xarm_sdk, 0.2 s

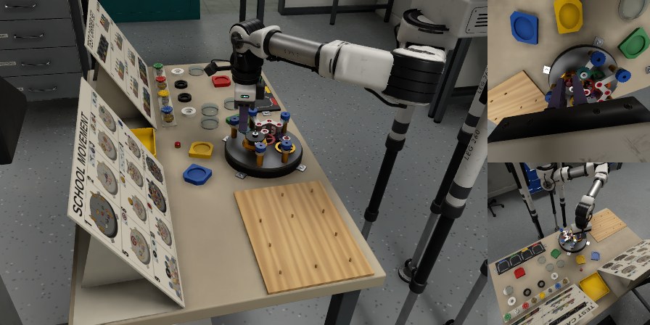R 677 -16 112, 1 0 -100, -26 -97 0, 15. Base. Camera 920 881 702, -21 -77 -61, -97 24 4
arm.set_servo_cartesian([676.8, -16.0, 112.4, 179.9, -0.4, -15.0])
arm.set_gripper_position(114)
base.move(0.0, 0.0, 0.0)

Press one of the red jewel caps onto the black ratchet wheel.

arm.set_servo_cartesian([652.1, -9.2, 115.3, 179.8, 0.1, -15.0])
arm.set_gripper_position(2)
base.move(0.0, 0.1, 0.0)
